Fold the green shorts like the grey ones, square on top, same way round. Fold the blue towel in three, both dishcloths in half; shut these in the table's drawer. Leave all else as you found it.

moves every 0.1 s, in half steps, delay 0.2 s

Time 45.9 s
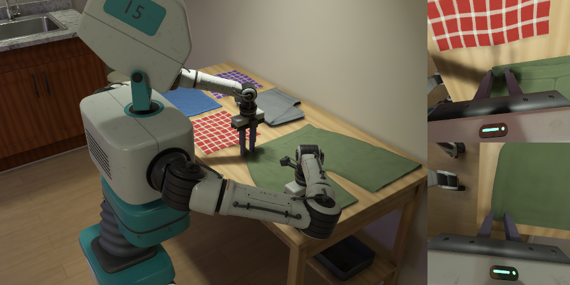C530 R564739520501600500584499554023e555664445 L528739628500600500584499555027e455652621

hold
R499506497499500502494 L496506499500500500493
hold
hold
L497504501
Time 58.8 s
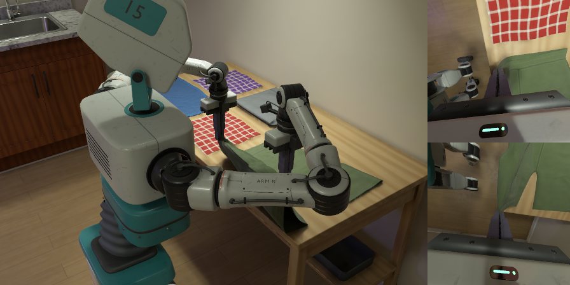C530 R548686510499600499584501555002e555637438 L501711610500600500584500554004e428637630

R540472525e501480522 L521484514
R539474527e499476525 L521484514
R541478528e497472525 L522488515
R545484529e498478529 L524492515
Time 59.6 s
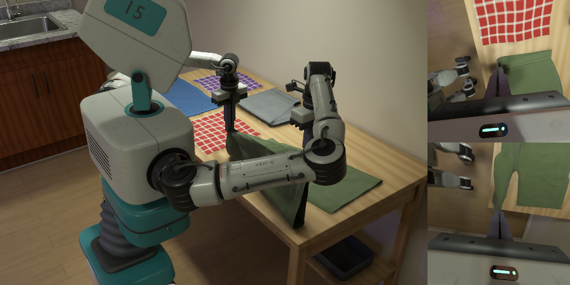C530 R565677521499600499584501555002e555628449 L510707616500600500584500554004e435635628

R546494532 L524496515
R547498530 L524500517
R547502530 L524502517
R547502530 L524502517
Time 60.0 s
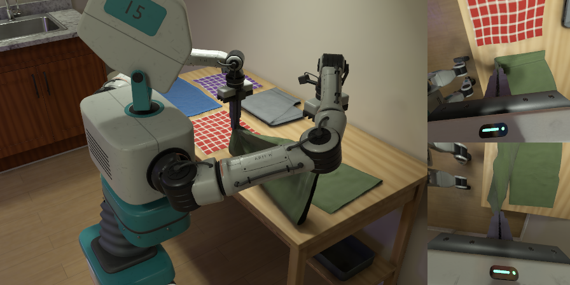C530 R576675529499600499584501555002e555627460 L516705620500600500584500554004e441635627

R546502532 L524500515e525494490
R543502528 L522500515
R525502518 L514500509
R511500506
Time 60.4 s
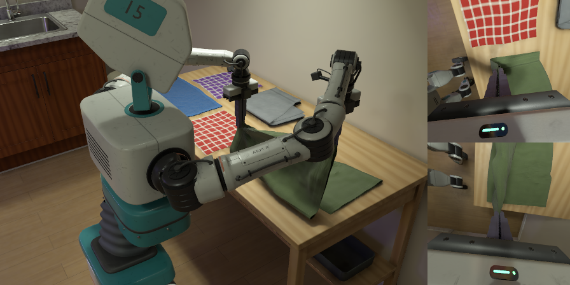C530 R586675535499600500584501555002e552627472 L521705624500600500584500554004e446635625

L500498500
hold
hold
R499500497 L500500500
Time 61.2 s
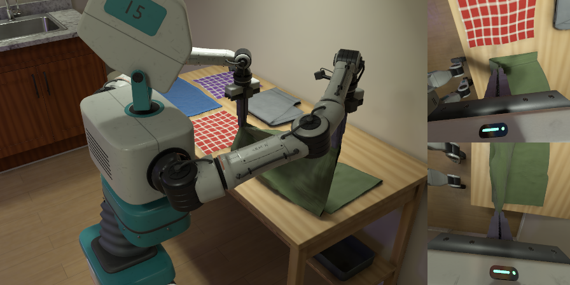C530 R587675536500600500584500555002e553627472 L522706624500600500584500555004e446635625

R491500488 L495500490500502500500 B506500505
R489500483e504494476 L494500487 B507500506
R488500481500502500500 L493500485500502500500 B509500508
R487500478 L493500485 B510500509
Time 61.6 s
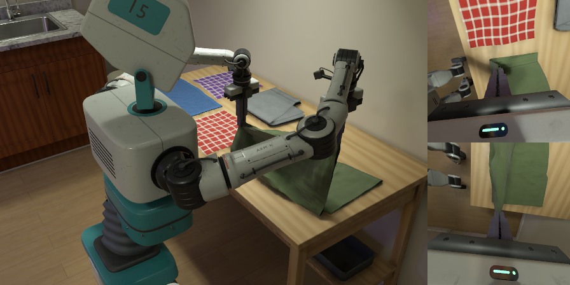C530 R586675537500600500583500555002e556627471 L521706624500600500583500555004e446635627

R485500476499502502500 L494500481499504502500 B511500509
R485498471499504502500 L495500479 B512500510
R484498467 L494498475500504500500 B512500511
R483500464500504500500 L494500475500504500500 B513500512
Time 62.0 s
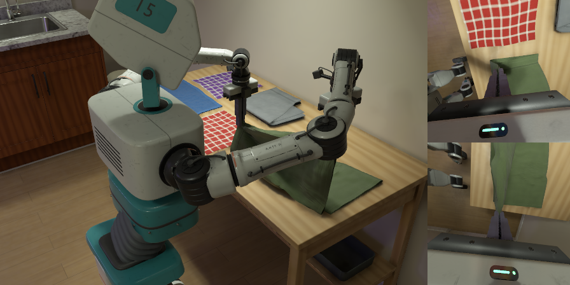C530 R586675538500600500583500556002e561627470 L520706625500600500583500556004e445635629

R479500463500504500500 L493500472500504500500 B514500512
R480500461499504502500 L496500471500504500500 B515501513
R481500459499504502500 L496500471500506500500 B516501514
R480500456499506502500 L494498470 B516500514
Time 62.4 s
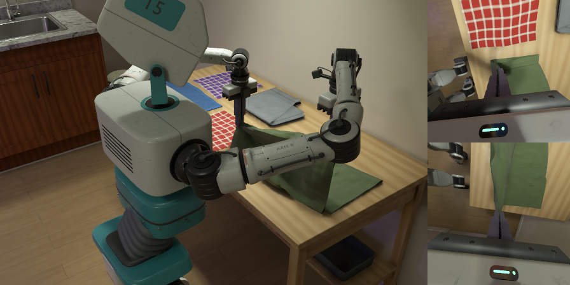C530 R586675539501600500583499556002e568628468 L519706625500600500583500556004e445634632

R480500455500506500500 L495498466500504500500 B516500514
R482500451500506500500e499498451 L498500465500506500500 B516500514
R479498452499506502500 L498500465500506500500 B517500515
R478498454497506501500 L495500466500506500500 B517500515
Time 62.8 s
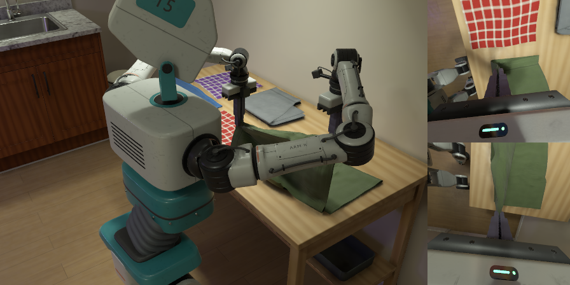C530 R586675539501600501582499557002e576630468 L519705625500600500582500557004e444634636

R478500454497504501500 L497500467500506500500 B517500515
R479500452499504502500 L497500467499506502500 B517500514
R481500453500506500500 L498500465499506502500 B516501514
R483500453500506500500 L497500467500506500500 B516501514
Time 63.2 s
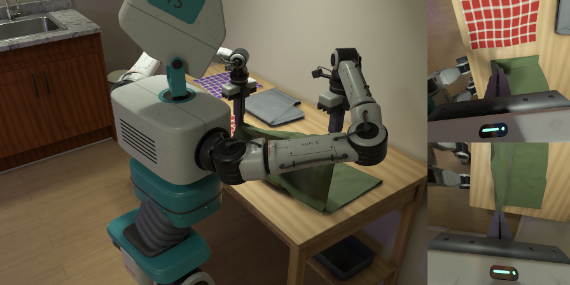C530 R586675539500600500582500557002e583630468 L519706625500600500582500557004e445633640

R480498456499506502500 L496500469500506500500 B515500514
R482498457499506502500 L499500468498506499500 B515500513
R484500456 L501500468 B514500512
R483500458500504500500 L500500470500504500500 B514500511
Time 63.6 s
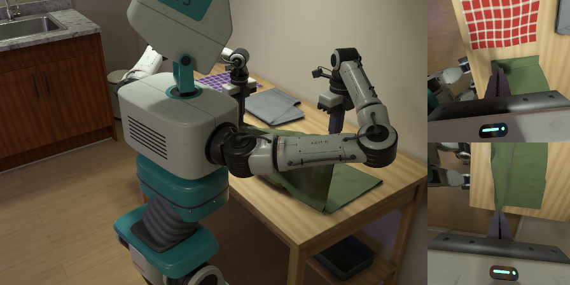C530 R586675540500600500582500557002e589632468 L519706625500600500583500556004e446633644

R485500460500506500500 L501498473500506500500 B513500511
R487500465499506502500 L501498475 B512500511
R488498468497504501500 L499500478500504500500 B510500510
R488498470498504499500 L499500480500504500500 B509500508
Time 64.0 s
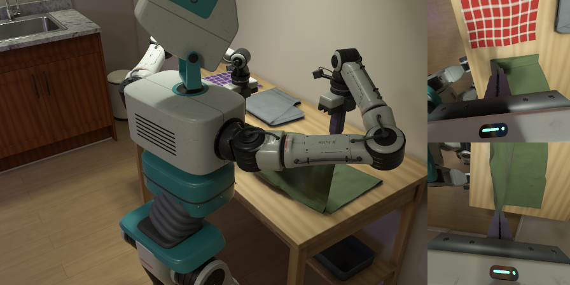C530 R587675539500600501583499556002e594633468 L520706625500600500583500556004e448633647

R489500471500504500500e489498471 L501500481500504500500 B509500507
R492500474 L502500482500504500500e508492496 B508500506
R492500480499502502500 L503500486 B506500506
R494498483500502500500 L502498490500502500500 B505500505
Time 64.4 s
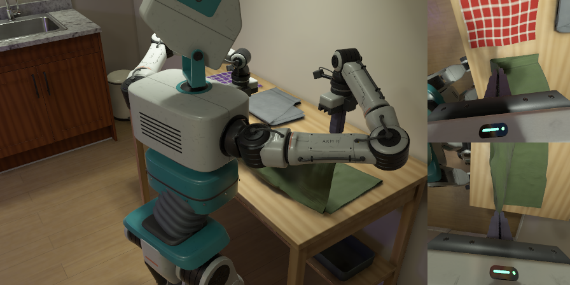C530 R587675538500600500583500556002e596634468 L520706625500600500583500556004e449633650

R495498485500502500500 L501500492 B504500503
R498500489500502500500 L503500492500502500500 B502500502
R500500494 L504500495
R499498496500502500500 L503498499500502500500
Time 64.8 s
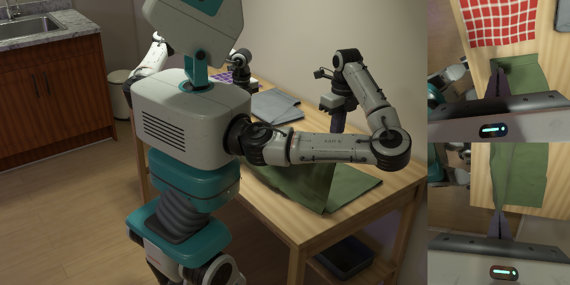C530 R587675538500600500583500556002e598635468 L521706625500600500583500556004e450631650

R499498496 L503500499
hold
hold
R500500500
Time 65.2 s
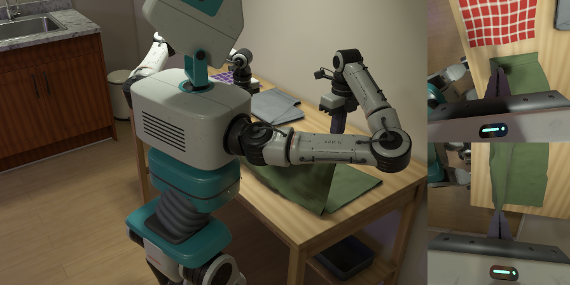C530 R587675537500600500584500555002e597635467 L521706624500600500584500555004e451631650

hold
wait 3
R504500501 L502500501
R521510514499500502500 L512504509499500502500
R539518527497502503500 L522510515499502504500
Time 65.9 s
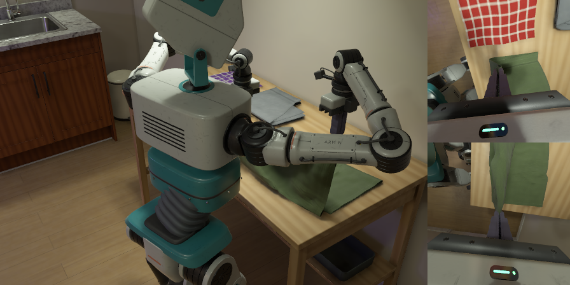C530 R587675537500600500584500555002e597635467 L521706624500600500583500555004e451631650

R552524534497502503500 L529514519498502506500
R552524534499500502500 L529512521498502506500
R550522533499500502500 L527510518496502505500
R550522533499502504500 L527512518497500503500
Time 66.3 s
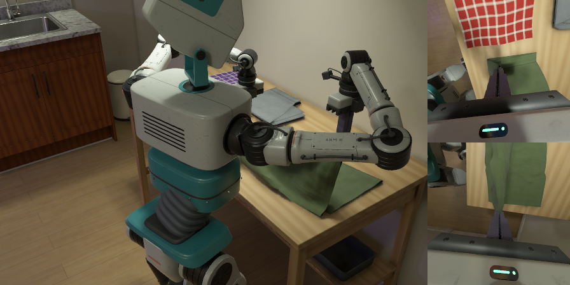C530 R594678542497600498584503554002e599635472 L525708627497600498584503554004e456633649

R546530532497502503500 L527518518499500504500
R542540530 L524522517498500506500
R543542528499500502500 L522524515498500506500
R543540528499500504500e505502532 L524524517499500504500
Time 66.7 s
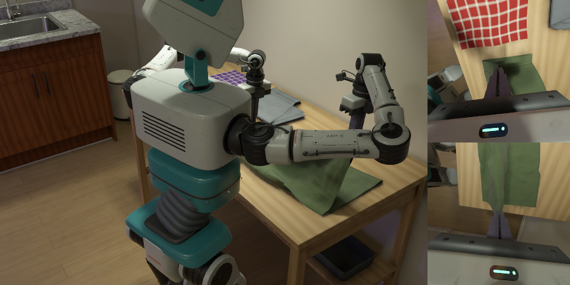C530 R605684549494600496584507554002e601637479 L531710631494600496584508554004e462635648

R541540528499500504500 L524526517497500503500
R540542530499500502500 L522524515496500505500
R535548526497500501500 L521524514498500506500
R530554522497500501500 L519526511498500506500
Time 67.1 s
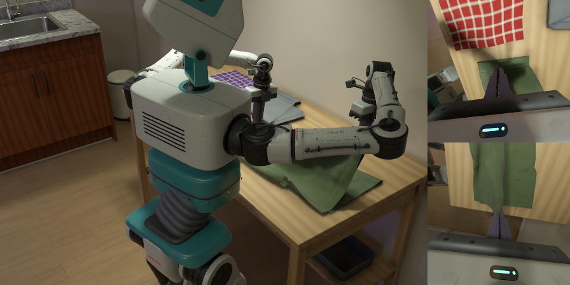C530 R615694556491599495584510554002e603639488 L537717635489599493583513554004e471640645

R529556521 L517526511497500503500
R529556519499500502500 L516526510497500503500
R529556519 L516526510498500506500
R529556521499500502500 L516526510498500506500
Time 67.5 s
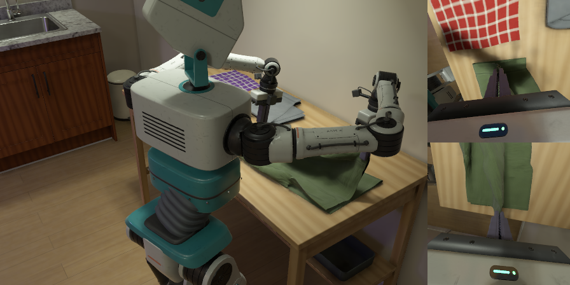C530 R621705560490599493584512553002e603642494 L541722637486599491583517553004e476644642

R520550516 L512522507
R512542509 L507518505
R507538505 L505516504
R509538505e498508510 L505516504
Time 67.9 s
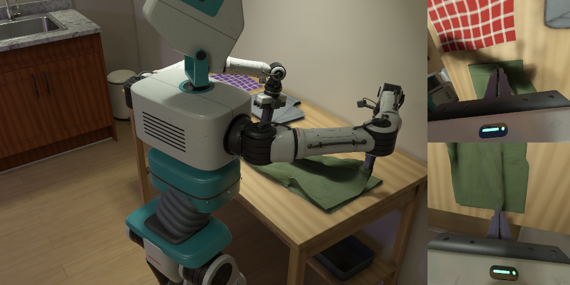C530 R627718565488599492583515553002e603648502 L544728639482598489582521553004e482648638

R509538505 L505518504
R509536505 L503518503
R506538506 L504516501
R506540506 L506516502
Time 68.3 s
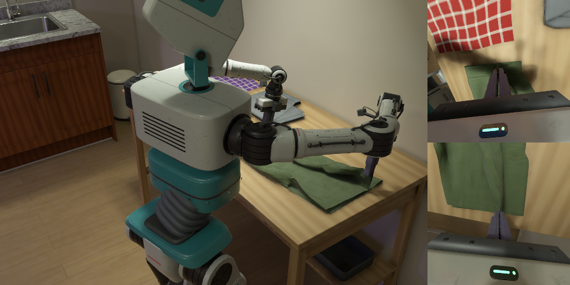C530 R628725566488599492583514553002e603650504 L545731640483598489582521553004e484650637

R509540505 L505516504
R507536505 L503516503
R505522504 L502510501
hold
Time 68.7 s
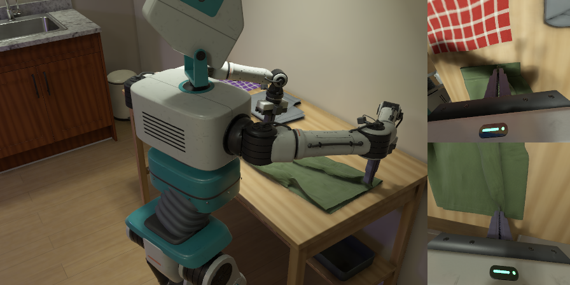C530 R630734567488599492583514553002e602654507 L546734641483598489582521553004e485652635

hold
hold
hold
hold
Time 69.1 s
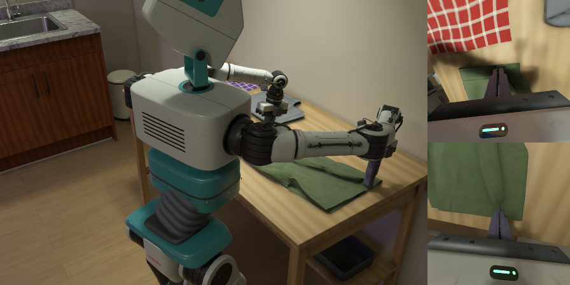C530 R631736567488599493583514553002e602655508 L546736641483598489582520553004e486653635

R504500501500500500510 L505500504500500500510
R507500505500500500517 L509500505500500500517
R508500507 L509500505
R509500505500500500526 L509498505500500500528
R509500505 L509498505
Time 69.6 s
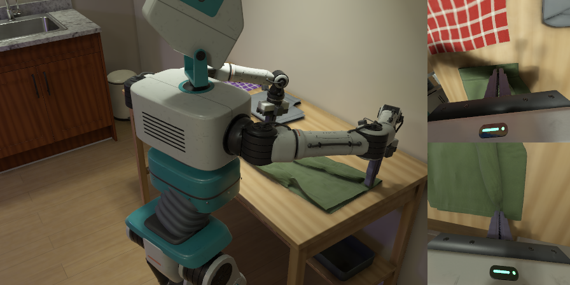C530 R631736568488599493583514554002e602655509 L547735641483598489582520553004e487653634

R509498505500500500513 L509498505500500500510
R509498505 L509500505
R509498505 L509500505
hold
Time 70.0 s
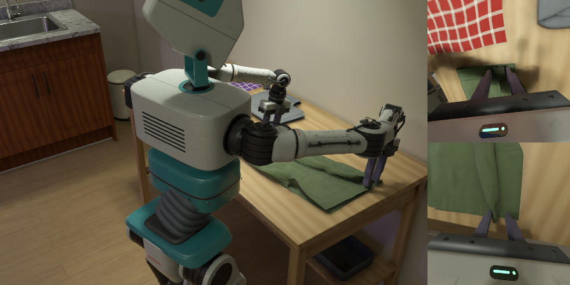C530 R633736569488599492583514553038e601656512 L549735643483598489582521553042e489654632

hold
hold
R511502506505500493500 L510498508505500493500
R519504513507500486500 L519496513510500484500
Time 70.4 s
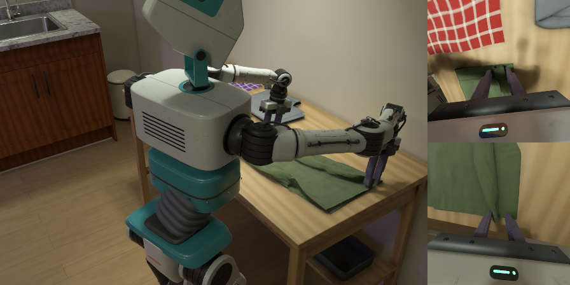C530 R634736570488599493583514553038e601656513 L550735643483598489582521553042e491654630

R519502513510500484500 L521496514511500481500
R519500513510500484500 L521496514511500481500
R521500514509500488500 L521496514511500483500
R521500514508500490500 L521498512509500486500
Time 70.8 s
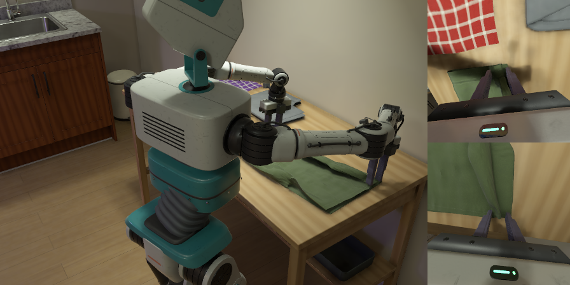C530 R637736572498600498584503554038e601655510 L553734646493600496584508554042e486652634

R519500513506500489500 L521498512507500488500
R519500511506500489500 L521496514507500488500
R519500511505500491500e499492496 L521496514507500488500
R521498512505500491500 L523498513507500488500
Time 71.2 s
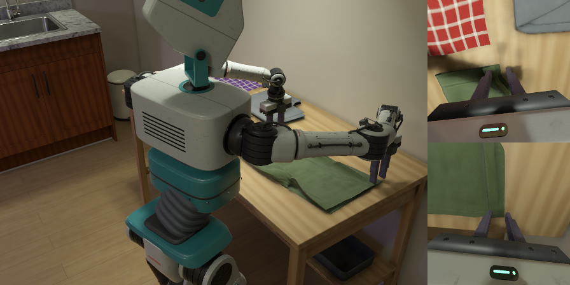C530 R642736575506600504584493554038e602655508 L558734648504600502584495554042e483651637

R521498514506500489500 L523498513509500488500
R517500511506500489500 L519498513508500490500
R511500506 L511498506
L503500503501500498500
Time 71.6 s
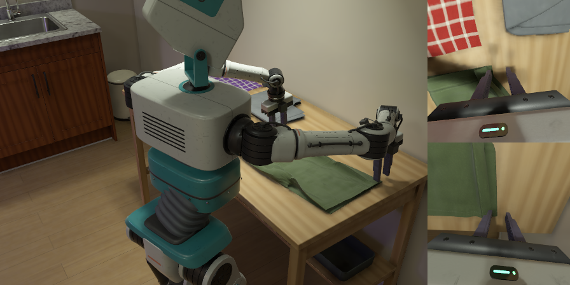C530 R646736578513599508583485553038e602654508 L563733651513599508583485553042e481650639

hold
hold
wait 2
R492478504497490503504 L496480488497490503503
R483456506494482506508 L492458474494482506507
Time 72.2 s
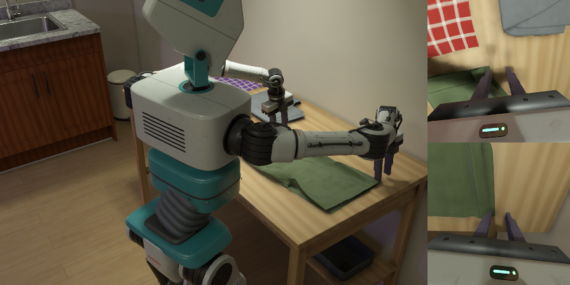C530 R647736578515599509583483553038e602654508 L564733652514599509583483553042e481650639

R478446507493478508500 L493448468491478507500
R476452506493476508503 L493454468491476507500e512470491
R476468513494474506500 L494470459494474506500
R474482520494472504500 L491484450496472505503
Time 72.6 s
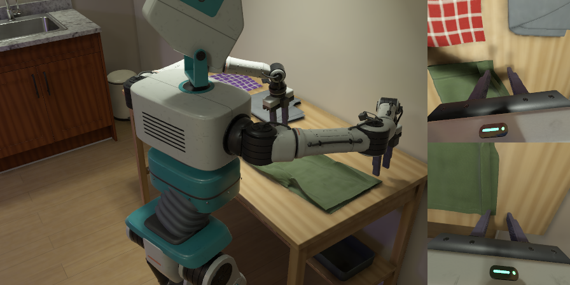C530 R644729579510599507577488563046e602651509 L562726648510599506577488563049e482646638

R471490521495470502500 L492492446497470503500
R471490521497468503504 L492494446497470503500
R474490520497470503500 L492494446497470503500
R474490520497470503500 L492492446495468502503
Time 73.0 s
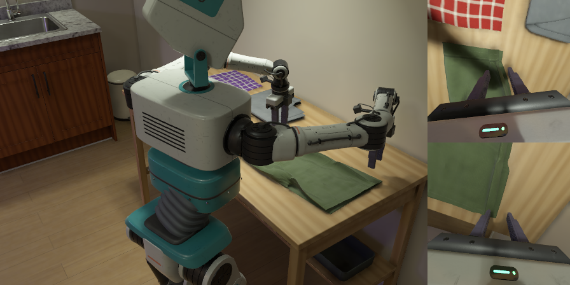C530 R638723583506600504562494578047e601649513 L561721638506600504562493578052e483642637

R473492522497470501500e496492518 L492492446495468502500
R471492521497470501504e496492518 L493492444497470503500
R471490521497470503500e494490521 L493492444497470503500
R472492519497470503500 L492494446497470503503
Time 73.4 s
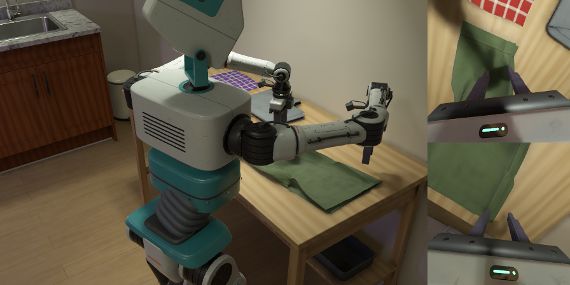C530 R632721587503600502543497590051e600648517 L559720626503600503542496591055e484639636

R474490520497470503500 L492492446497470503500
R473490522499468504503 L493492444497470501500
R471498521499466502500 L496500441497466501500
R467508522500466500500 L498508440497464501500
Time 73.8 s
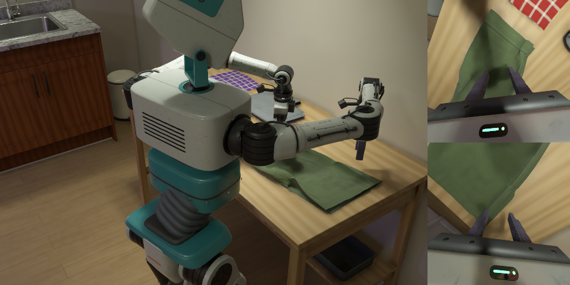C530 R626719592501600500521499598055e599647521 L558718614500600501521499598058e486638634

R466510524500464500500 L499512438498464499500
R466510524500464500503 L498512435500464500503
R466508524500464500500 L500512436500464500500
R468510524500464500500 L500512436500462500505
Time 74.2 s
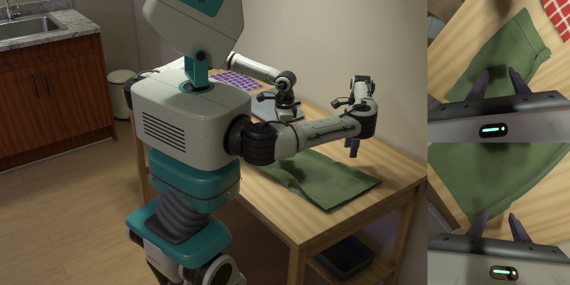C530 R619720596500600500494500600058e598648525 L557719601500600500495500600058e490637631

R468510524500464500500 L499512438500462500500
R466510524500464500500 L499512438500464500500
R466508524500464500500e491498520 L500512436498464499500
R469508521500466500503 L498510440498466499500
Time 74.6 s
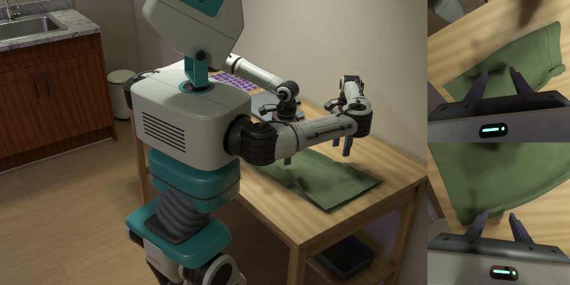C530 R612722602500600500467500594061e596649528 L557722587500600500467500594063e495637625

R482504515500478500500 L498506463500478500500
R494502504
hold
R500500500
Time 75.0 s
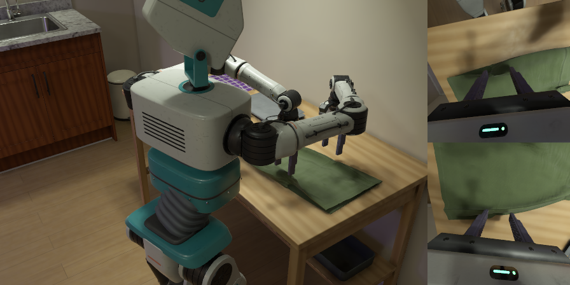C530 R605724606500600499446501584064e594649532 L557724575500600500447500585063e499637619

hold
hold
B504500500
B515500500
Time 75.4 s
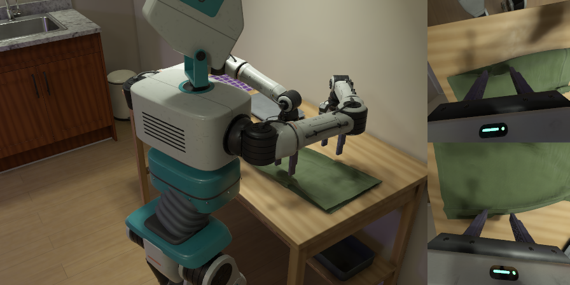C530 R605724606500600500446500584064e594649532 L557724575500600500446500584063e499637619

B527500500
B531500500
B522500500
hold
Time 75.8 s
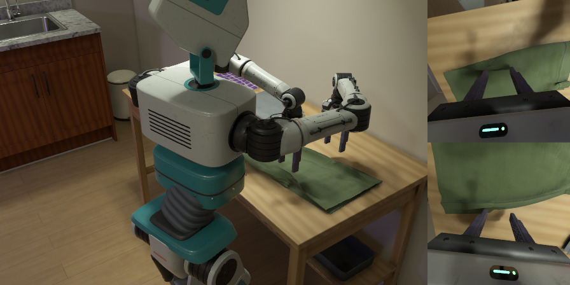C530 R611724612500600500446500584064e598649536 L562724581500600500446500584063e503637624

hold
hold
hold
hold
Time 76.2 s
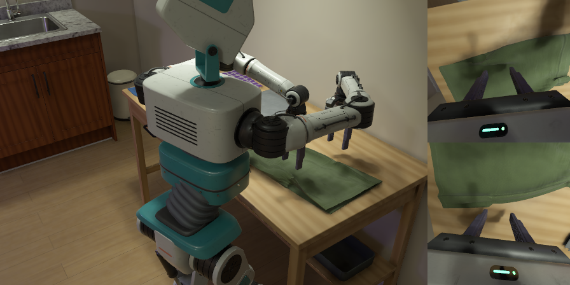C530 R613723614500600500446500584064e602649541 L564723583500600500446500584063e507637628

hold
R493510491495492507500 L488508487
R489520483491484512500 L477518477
R486524480488480515500 L472522471
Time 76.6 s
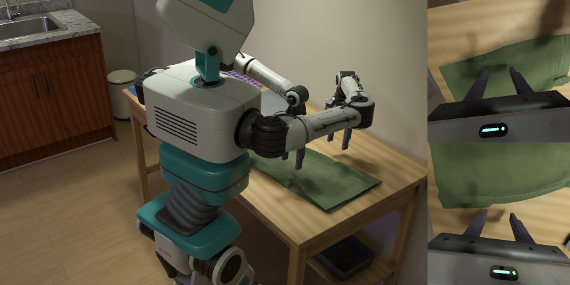C530 R613724614500600499445500584064e601649541 L564724583500600500446500584063e507637628

R486524480488480515500 L470522470
R484524479488480515500 L470522470
R488520481491482514500 L474520473
R491512488495488509500 L485512484
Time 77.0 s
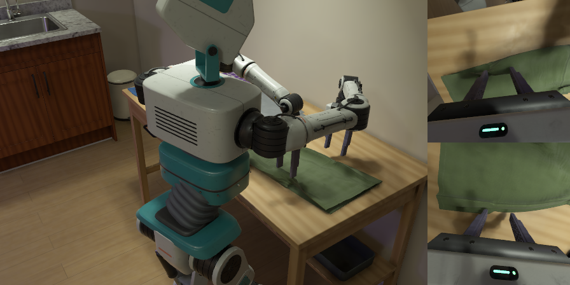C530 R610729610489599490434501575064e599653544 L558728577500600500446500584063e507638628

R497504497
L500500500
hold
R500502500 L500502500
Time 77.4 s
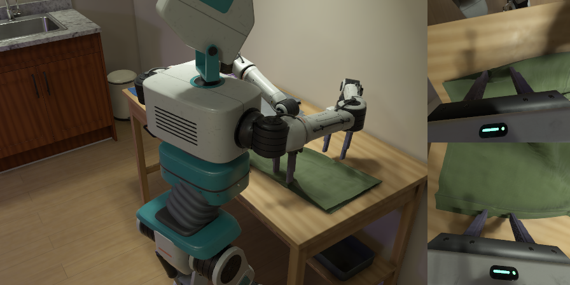C530 R609731608485598485428499570064e598655546 L555731574500600500446500584063e508639627

R500512500 L502512501
R500522500 L503524503
R500526500 L503530503
R500526500 L502528501
R500520500498500499497 L502520501
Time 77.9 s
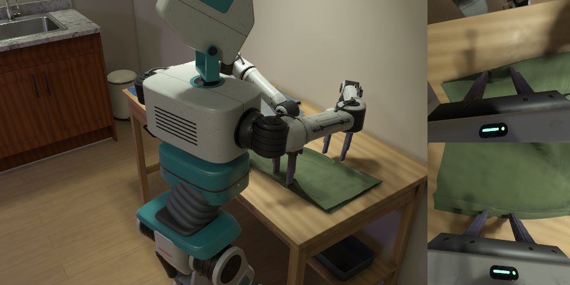C530 R609734608485598486429499570064e597656546 L556733574500600500446500584063e508641627

R502514501 L502514501
R500512500500500500490 L500512500
R501510498501500498497 L500510500
R500506500501500498490 L500506500
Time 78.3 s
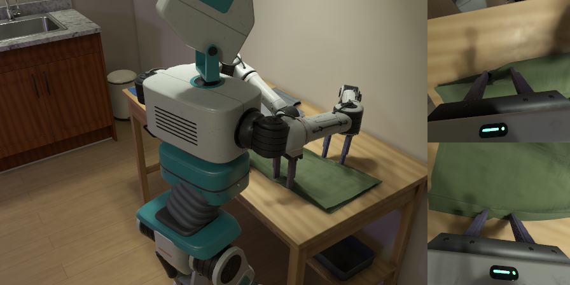C530 R609738608485598485428500570064e596659548 L556738574500600500446500584063e509643626

R500504500500500500509
hold
hold
hold
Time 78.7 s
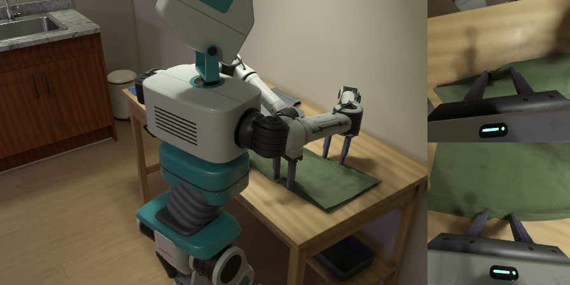C530 R609739608486598485428500570061e596659547 L556739574500600500446500584063e509644626

hold
hold
L500504500
R500506500500500500496 L500506500500500500496
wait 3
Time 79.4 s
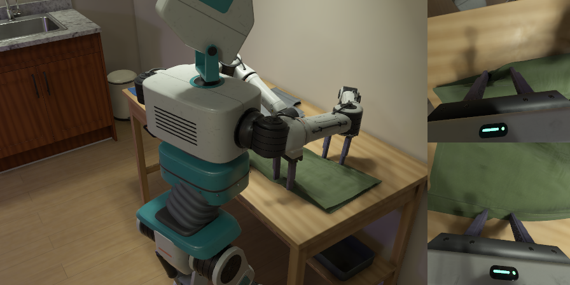C530 R608739608486598485428501570063e596659548 L556739574500600501446500584063e509644626

hold
hold
R501506498499500502495 L498504499498500499495
hold
hold
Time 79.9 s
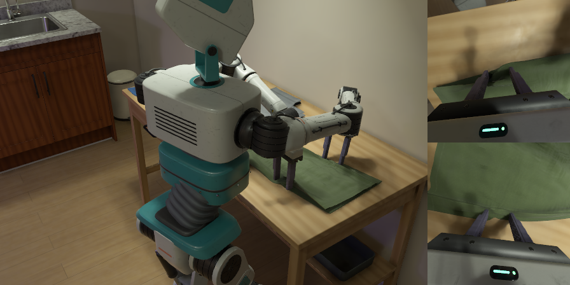C530 R609739608486598485428501570054e596659548 L556739574500600501446499584054e509644626

hold
R500506500500500500495 L500504500499500502496
hold
L501504498
